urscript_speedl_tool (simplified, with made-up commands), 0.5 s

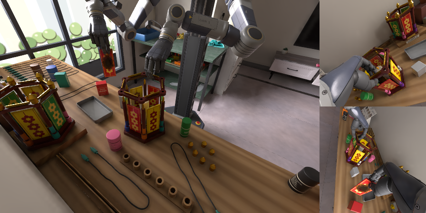R -239 255 701, 0 100 0, 30 0 -95, 0, tips 15 39 123, 23 50 125, 6 51 125, -10 43 56, -22 42 51. L -17 293 551, -6 99 -9, 48 11 87, 12, tips 15 -32 124, 24 -59 125, 6 -59 125, -10 -43 56, -22 -41 51. Base. Camera 1307, 3 64 77, 100 -4 0

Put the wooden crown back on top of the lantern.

right: speedl(in_tool([0.000, 0.000, 0.000, 0.00, 0.00, 0.00]), a=5)
right: rq_move(255)
right: set_thumb([0.000, 0.000, 0.000])
right: set_index([0.000, 0.000, 0.000])
right: set_middle([0.000, 0.000, 0.000])
right: set_ring([0.000, 0.000, 0.000])
right: set_little([0.000, 0.000, 0.000])
left: speedl(in_tool([-0.003, 0.007, 0.053, 0.04, 0.00, -0.02]), a=5)
left: rq_move(255)
left: set_thumb([-0.001, 0.006, 0.002])
left: set_index([0.000, -0.002, 0.001])
left: set_middle([0.002, -0.002, 0.002])
left: set_ring([0.000, 0.000, 0.000])
left: set_little([0.000, 0.000, 0.000])
set_base([0.000, 0.000, 0.000])
